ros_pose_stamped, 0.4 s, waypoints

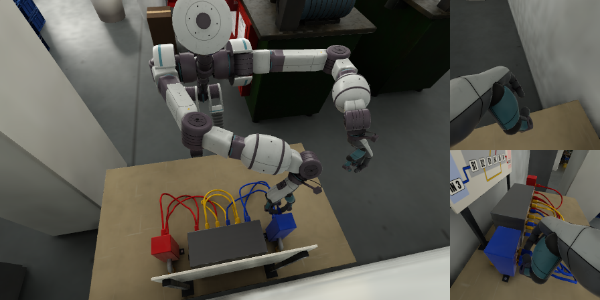R 834 204 168, 40 8 -91, -10 -99 -13, 1, tips 23 42 132, 27 71 135, 9 56 79. L 732 572 222, 48 -36 -80, 0 -91 42, 16, tips 24 -33 133, 25 -84 135, 9 -54 93. Base. Camera 1073 -98 1069, -54 13 -83, 19 98 3
right_pose: {position: {x: 0.8344, y: 0.2045, z: 0.1682}, orientation: {x: -0.977, y: 0.061, z: -0.199, w: 0.055}}
right_gripper: {position: 0.0014}
right_thumb: {thumb_x: 0.0227, thumb_y: 0.0418, thumb_z: 0.1323}
right_index: {index_x: 0.0270, index_y: 0.0710, index_z: 0.1354}
right_middle: {middle_x: 0.0090, middle_y: 0.0563, middle_z: 0.0786}
left_pose: {position: {x: 0.7320, y: 0.5723, z: 0.2221}, orientation: {x: 0.947, y: 0.052, z: 0.243, w: 0.206}}
left_gripper: {position: 0.0159}
left_thumb: {thumb_x: 0.0238, thumb_y: -0.0328, thumb_z: 0.1334}
left_index: {index_x: 0.0254, index_y: -0.0840, index_z: 0.1354}
left_middle: {middle_x: 0.0087, middle_y: -0.0543, middle_z: 0.0926}
base: {forward: 0.0000, left: 0.0000, turn_left: 0.000}

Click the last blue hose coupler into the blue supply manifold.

right_pose: {position: {x: 0.8458, y: 0.2033, z: 0.1633}, orientation: {x: -0.977, y: 0.061, z: -0.199, w: 0.054}}
right_gripper: {position: 0.0000}
right_thumb: {thumb_x: 0.0265, thumb_y: 0.0604, thumb_z: 0.1235}
right_index: {index_x: 0.0310, index_y: 0.0517, index_z: 0.1242}
right_middle: {middle_x: 0.0090, middle_y: 0.0564, middle_z: 0.0786}
left_pose: {position: {x: 0.7344, y: 0.5727, z: 0.2199}, orientation: {x: 0.947, y: 0.052, z: 0.242, w: 0.206}}
left_gripper: {position: 0.0163}
left_thumb: {thumb_x: 0.0236, thumb_y: -0.0328, thumb_z: 0.1336}
left_index: {index_x: 0.0253, index_y: -0.0839, index_z: 0.1355}
left_middle: {middle_x: 0.0088, middle_y: -0.0544, middle_z: 0.0927}
base: {forward: 0.0001, left: 0.0000, turn_left: 0.000}
